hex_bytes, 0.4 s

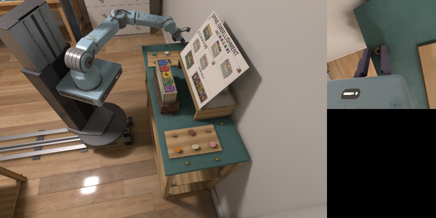R 183 853 1160, 64 77 0, 1 0 -100, 26. Base. Camera 1670, 3 83 55, 100 -4 0

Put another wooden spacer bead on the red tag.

7FE7FE805800800800D5E800800800
